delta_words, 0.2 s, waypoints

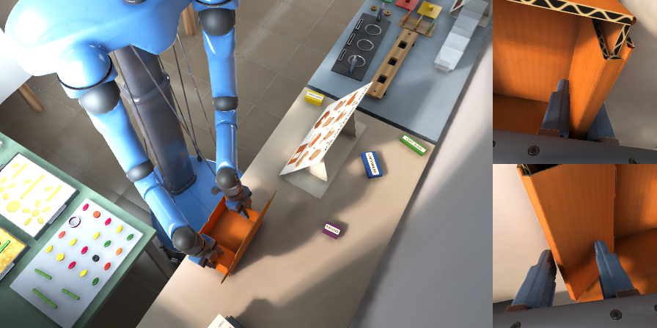R -142 1430 420, 34 94 0, 49 -18 85, 46. L -33 1473 609, 29 94 -18, 50 1 86, 16. Base. Camera 1507, -2 87 49, 100 2 0

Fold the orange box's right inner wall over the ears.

R left 1 down 26 near 2 tipnear 8 tipleft 2 close 3 L down 2 near 1 tipaway 0 close 16 B500500500
